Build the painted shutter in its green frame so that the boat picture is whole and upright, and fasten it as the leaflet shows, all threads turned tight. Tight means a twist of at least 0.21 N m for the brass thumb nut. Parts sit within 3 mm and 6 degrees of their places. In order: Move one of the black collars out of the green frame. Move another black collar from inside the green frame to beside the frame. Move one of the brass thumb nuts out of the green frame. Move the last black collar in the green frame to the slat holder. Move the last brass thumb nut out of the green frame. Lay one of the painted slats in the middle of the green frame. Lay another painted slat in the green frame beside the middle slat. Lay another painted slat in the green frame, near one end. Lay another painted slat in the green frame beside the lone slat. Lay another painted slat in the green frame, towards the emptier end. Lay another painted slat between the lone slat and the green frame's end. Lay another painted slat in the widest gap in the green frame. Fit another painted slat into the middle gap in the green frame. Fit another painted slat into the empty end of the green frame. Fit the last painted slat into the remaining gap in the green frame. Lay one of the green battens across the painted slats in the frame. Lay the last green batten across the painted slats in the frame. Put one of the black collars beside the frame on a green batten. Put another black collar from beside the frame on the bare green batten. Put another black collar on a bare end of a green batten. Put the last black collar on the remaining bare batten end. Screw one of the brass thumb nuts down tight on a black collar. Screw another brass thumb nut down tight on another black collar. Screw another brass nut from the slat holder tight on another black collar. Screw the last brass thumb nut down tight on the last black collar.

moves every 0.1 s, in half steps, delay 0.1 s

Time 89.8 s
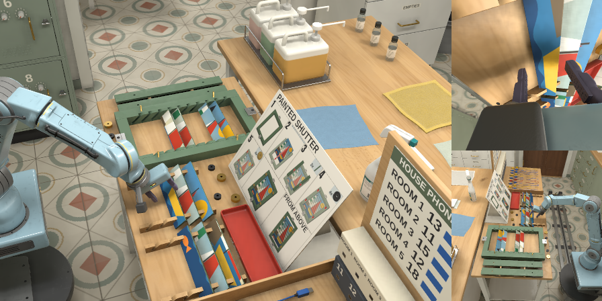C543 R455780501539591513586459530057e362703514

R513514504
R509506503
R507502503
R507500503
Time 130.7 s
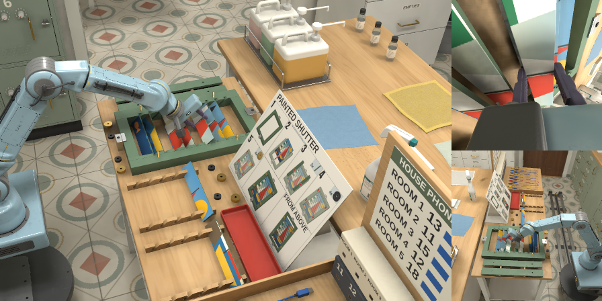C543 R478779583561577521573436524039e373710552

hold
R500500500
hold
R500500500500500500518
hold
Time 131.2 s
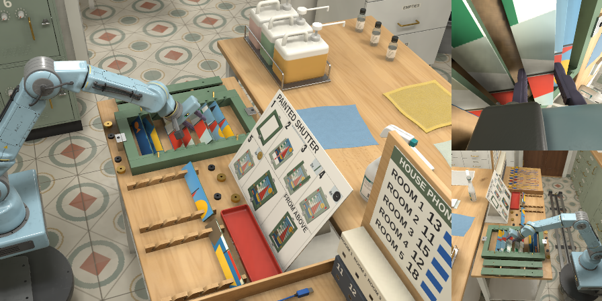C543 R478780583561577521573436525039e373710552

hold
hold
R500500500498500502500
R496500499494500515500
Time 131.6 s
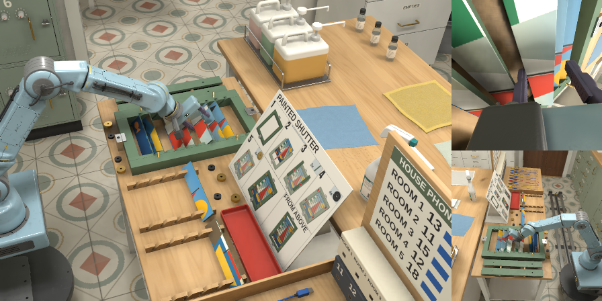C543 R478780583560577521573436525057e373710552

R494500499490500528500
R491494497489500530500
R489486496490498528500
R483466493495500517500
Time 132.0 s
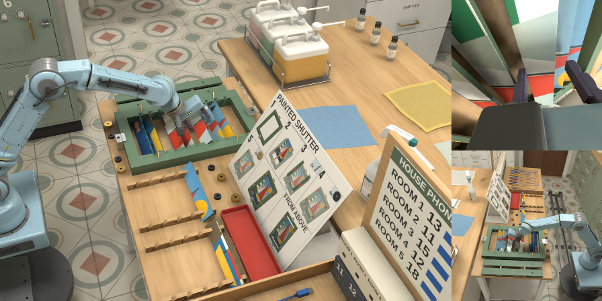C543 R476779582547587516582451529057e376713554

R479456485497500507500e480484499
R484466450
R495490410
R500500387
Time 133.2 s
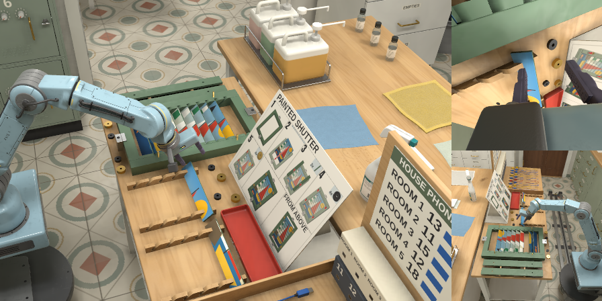C543 R472773525540591513586458531057e373707527

R501526409e514512463
R502528437e514512475
R500524462e510510484
R499514484
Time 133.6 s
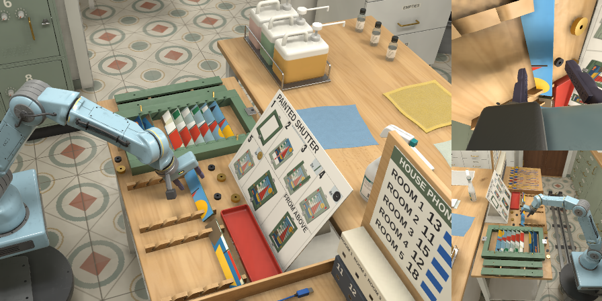C543 R473777509540591513586458531057e375709521

hold
R500500500
hold
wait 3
R511510504
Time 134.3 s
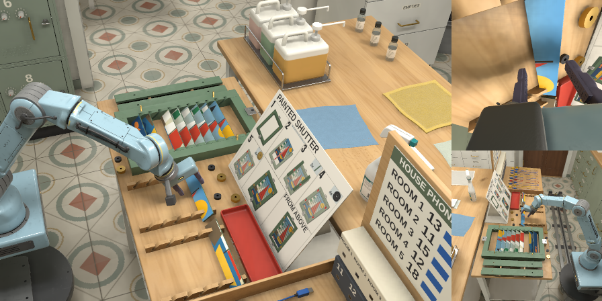C543 R472779507540591513586458530057e376710521

R519520507
R519522507
R513514504
R509508503
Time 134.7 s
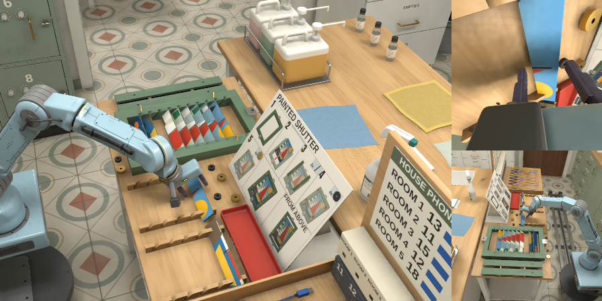C543 R476782508540591513586458531057e380713521

R507502503
R509500505
R511500504502500498500
R511500504504500489500
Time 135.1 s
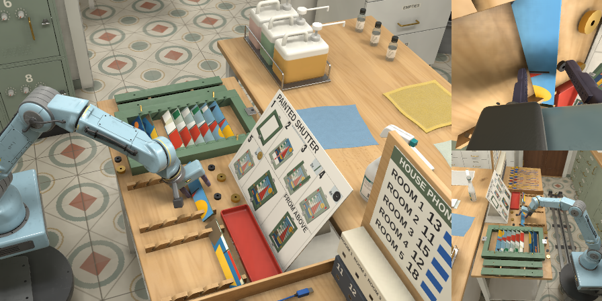C543 R478783509540591513585458530057e381714521

R511498504507500481500
R513498504508500476500
R513498504509500478500
R506498501504500487500
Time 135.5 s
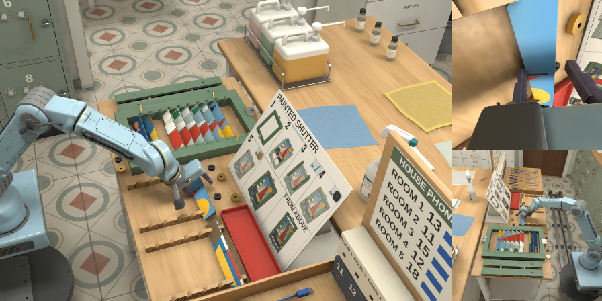C543 R480783510551585517580447528057e379712518

hold
hold
hold
R500500500500500500460
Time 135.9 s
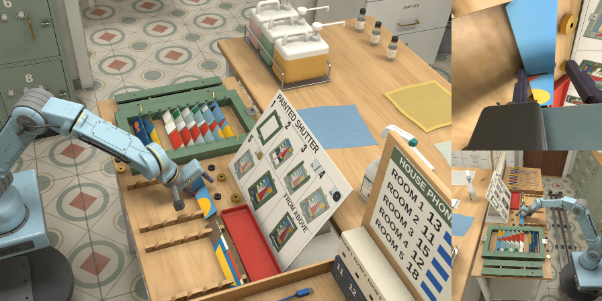C543 R481782510555581519577442527057e378712516

R500500500500500500460
R500500500500500500460
R500500500500500500460
R500500500500500500490
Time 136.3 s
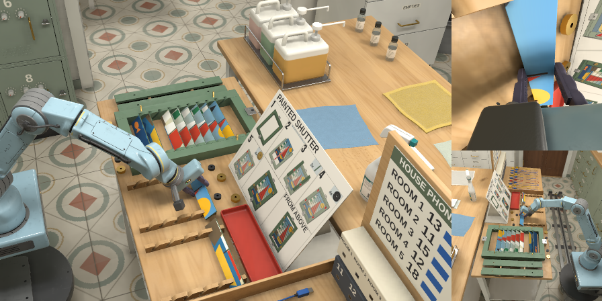C543 R481782510555581519576442527039e378712516

R500500500500500500490
R507494503500500498490
R519484507502500498500
R524472510501500496500
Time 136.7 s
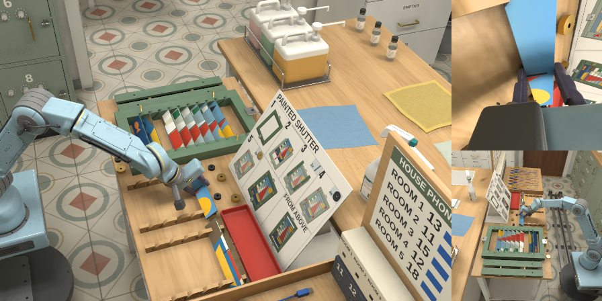C543 R483781510556581519576441527039e378712517

R522460509503500493500
R496444511503500493500
R460434515
R452438540
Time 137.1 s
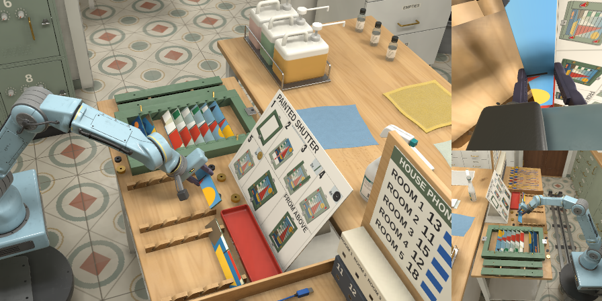C543 R481769513559578520574437526039e373709518

R475458573502502500500
R503478595
R520488600
R531496600
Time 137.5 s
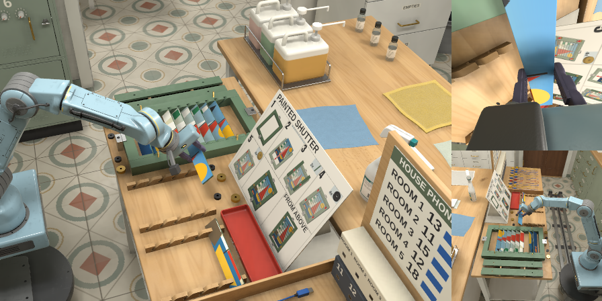C543 R480763532559578520574437525039e370706527

R535500602502502500500
R535500600
R533500600e530522560
R532500598502502500500
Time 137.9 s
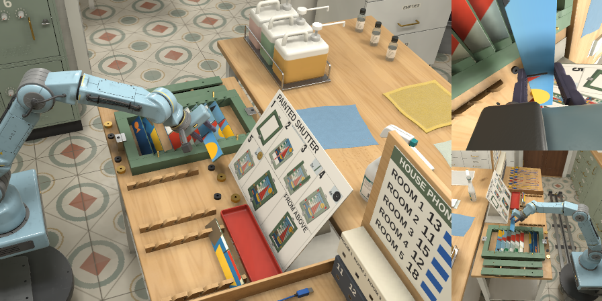C543 R487763551559578521574437524039e375709535

R533500602
R536504595
R540506597
R548514594502502498500
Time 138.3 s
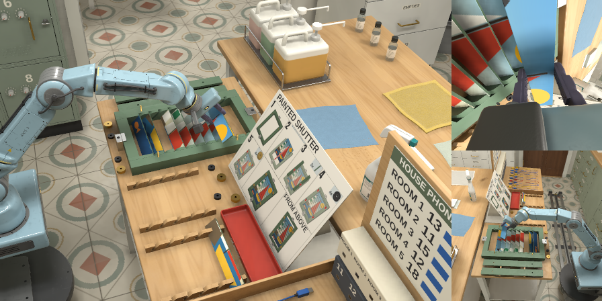C543 R495763573559578521574437523039e382716548

R555522586
R554528570
R546528547
R540524532
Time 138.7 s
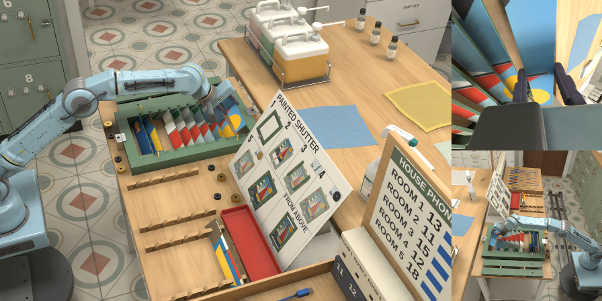C543 R507769591560577521574436522039e397736560

R539524526
R530520519
R520514513
R511508508e541592493
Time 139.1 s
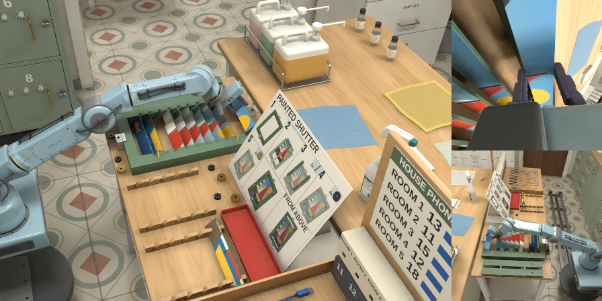C543 R513773596560577521574436521039e407754562

R503506506e534574495
Re514530498
R502504500
hold
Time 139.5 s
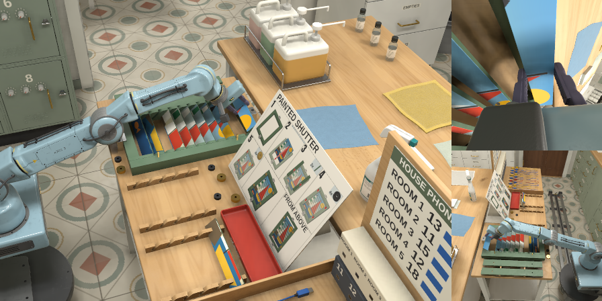C543 R514774596560577521574436521039e410760561

hold
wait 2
R500496500
R500490500e502494500
R500476500e502480500
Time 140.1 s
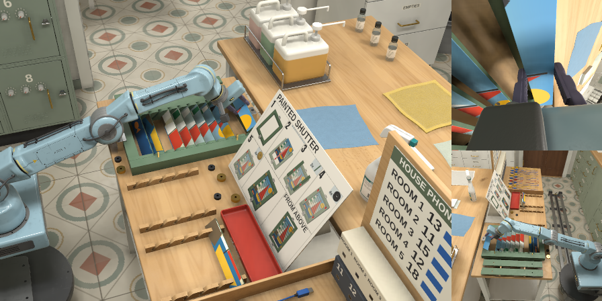C543 R514773596560577521574436521039e409760561

R500464500e500464500
R500452500e498452500
R500448502e496448501
R500450502e498452500
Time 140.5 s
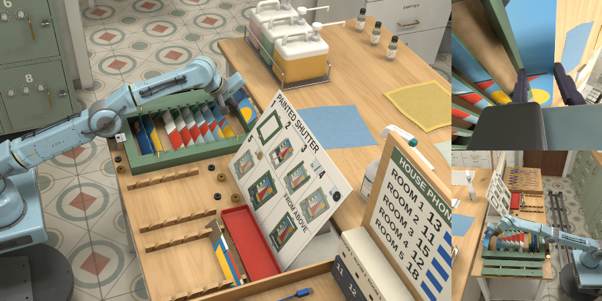C543 R514764596561577521574436521039e409753561

R502454500e500456500
R502454500e500456500
R502454500e500456500
R502456502e500456500
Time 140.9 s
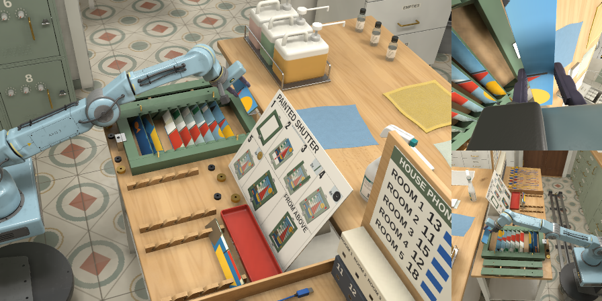C543 R513752596561577521574436521039e409740561

R502456500e500456500
R502456500e500456500
R502460500e500458500
R502470502e504468499
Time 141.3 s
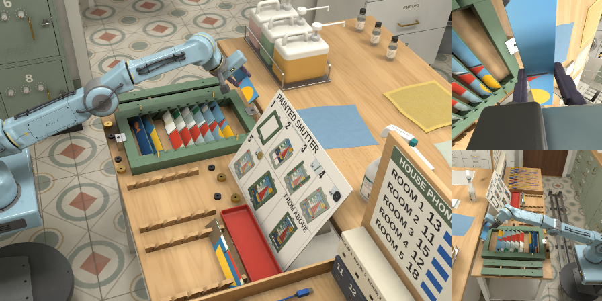C543 R514744596561577521574436521039e409732561

R500484502
hold
hold
hold
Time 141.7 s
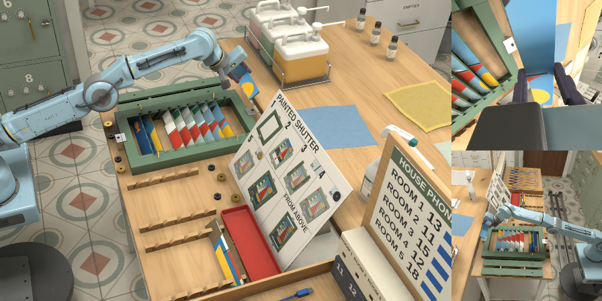C543 R514741597560577521574436522039e410728561

hold
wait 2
Re494486503
hold
hold
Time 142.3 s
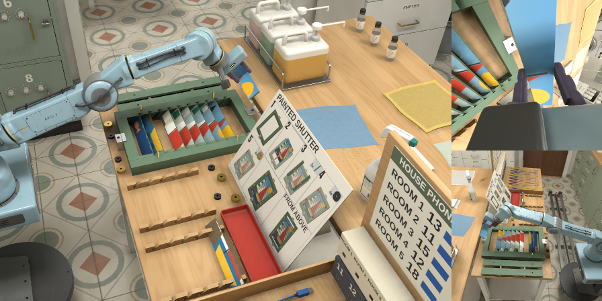C543 R514741596560577521574436521039e409727562

hold
R502518500e483464505
R500534500
R498538502
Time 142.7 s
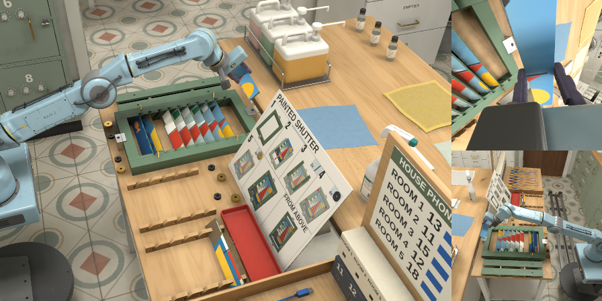C543 R514744596560577521574436521039e406720563

R500542500
R500556500
R498572500
R500580502
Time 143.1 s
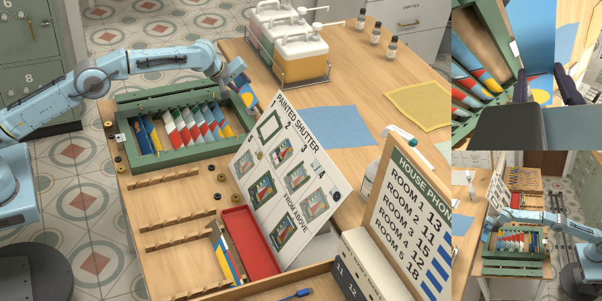C543 R514755596560577521574436521039e404717564

R500578500
R502566502
R504550501
R506534501
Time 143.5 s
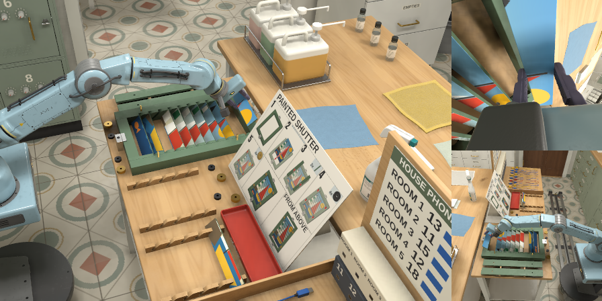C543 R514769597561577521574436521039e405719564

R504518501
R502508500
hold
hold
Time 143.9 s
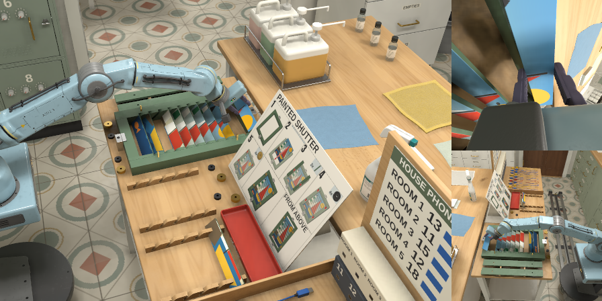C543 R515775597560577521574436521039e406722564

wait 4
R498506498
R495512497502502500500
R497510494
R497508492
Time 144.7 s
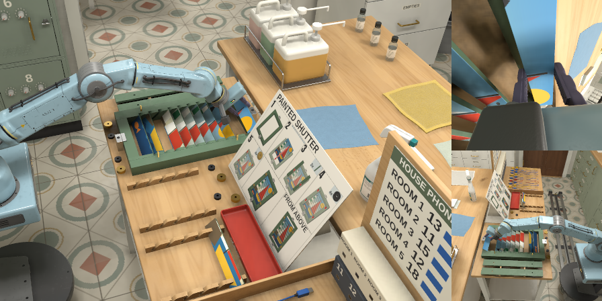C543 R514776596561577521574436521039e406721564

R495510493500498500500
R491512495
R489512496500496500500
R485512496496494501500
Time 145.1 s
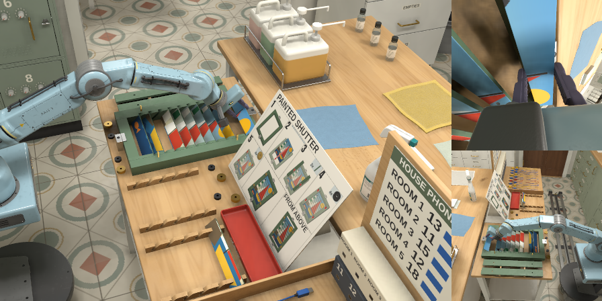C543 R513777595561576521573435521039e405718563

R485514496496496501500
R488512498498498498500
R492508499
hold
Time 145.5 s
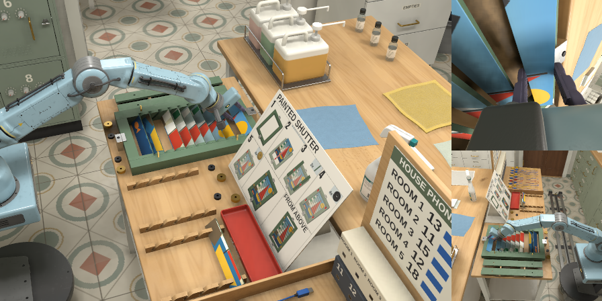C543 R510780594561576521572435525039e403715563

R500500500498500500500
hold
hold
R500502500500500500518
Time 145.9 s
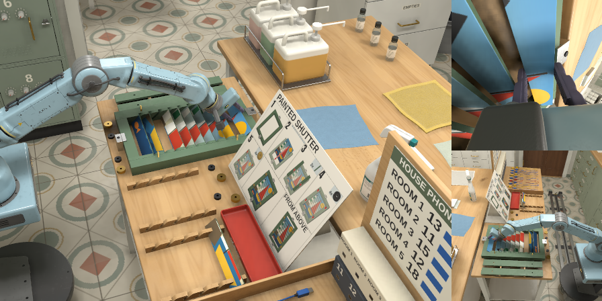C543 R509780594561577521572436525039e403715563

hold
hold
hold
R500500500498500502500
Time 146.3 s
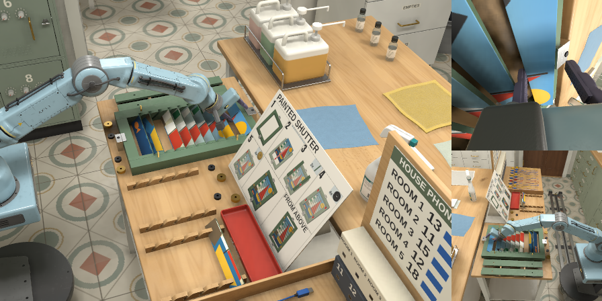C543 R509780594561577521572436525057e403715563

R498500498494500515500
R496500499490500528500
R493496497489500530500
R489488496488500528500
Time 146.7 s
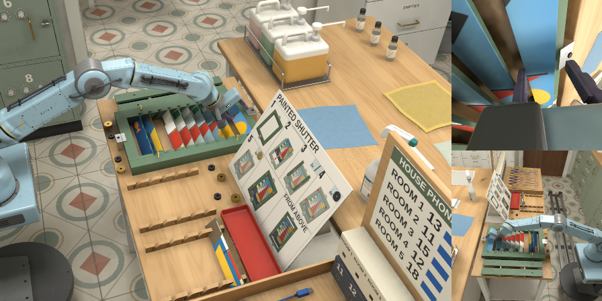C543 R509780594549585517580448528057e406723564

R481468493493500519500
R476454488
R476462453
R480488414
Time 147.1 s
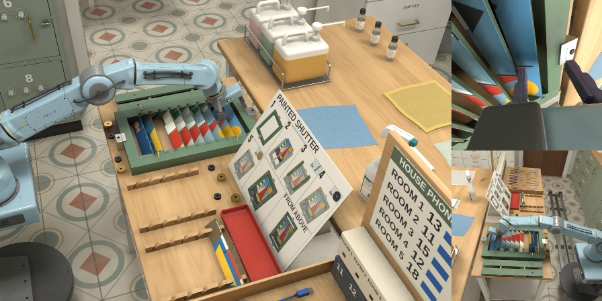C543 R505774593540591513586458530057e406722564

R481500396e477432449
R475500397e477438449
R473500397e478446443
R473500395e480454440
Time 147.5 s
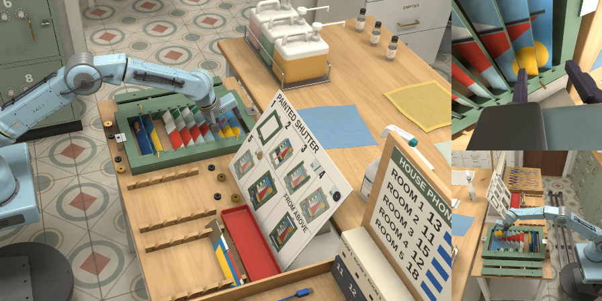C543 R499772569540591513586458530057e400703550

R473500397
R473500395
R475500395
R477500396
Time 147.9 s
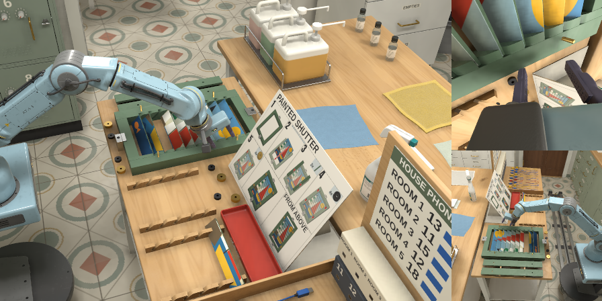C543 R494772546540591513586458530057e396696536

R481500394
R485500395
R488500392
R490500392
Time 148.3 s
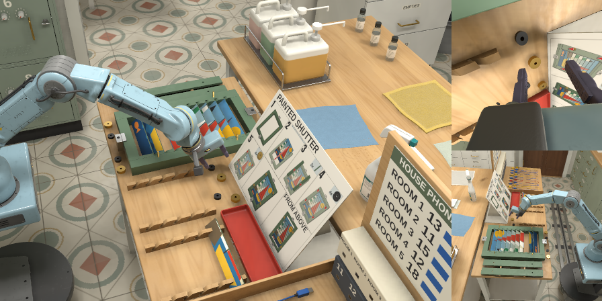C543 R490772525540591513586458530057e394694525

R494500391
R499502393e503516445
R503500392e507524446
R507500393e509530444
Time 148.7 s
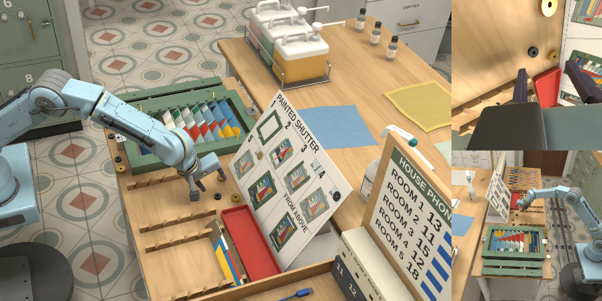C543 R488772502540591513586458530057e394695512

R511500393e511538442
R513502393e515548441
R511504395e515556443
R511506393e517566443
